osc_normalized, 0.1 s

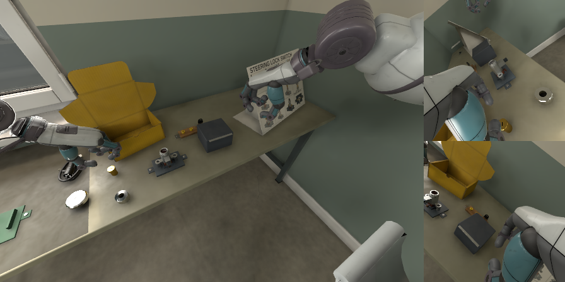R 542 -348 202, 1 0 -100, 97 25 1, 13, tips 24 35 133, 26 82 135, 9 54 92. L 682 142 81, 3 -6 -100, -1 100 -6, 18, tips 24 -31 133, 25 -85 135, 9 -55 93. Base. Camera 249 -37 484, 63 -32 -71, -46 -89 0

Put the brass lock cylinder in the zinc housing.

[0.000, 0.000, 0.000, 0.000, 0.000, 0.000, 0.79, 0.000, 0.000, 0.000, 0.000, 0.000, 0.000, 0.000, 0.000, 0.000, 0.009, 0.015, -0.026, 0.002, 0.006, 0.003, 0.69, 0.000, 0.000, 0.000, 0.000, 0.000, 0.000, 0.000, 0.000, 0.000, 0.000, 0.000, 0.000]
